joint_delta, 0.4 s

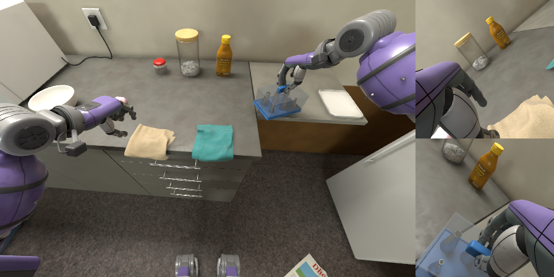R joints 78 53 -46 94 64 -71 11, 582 -265 1026, 0 0 -100, 95 33 0, 8, tips 16 37 122, 24 60 124, 5 60 124, -10 42 56. L joints 18 42 9 136 48 -70 7, 438 236 1003, 28 -11 -95, -89 34 -30, 25, tips 14 -19 124, 15 -74 125, 7 -44 74, -10 -41 66. Torso joints 471. Base. Head 0 54. Camera 140 0 1349, 58 0 -81, 0 -100 0

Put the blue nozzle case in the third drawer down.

R486525515530589504377492t504531484i497483493m500485492r500501500 L499500500500500500500500t500500500i500500500m500500499r500500500 B500500500 E500500
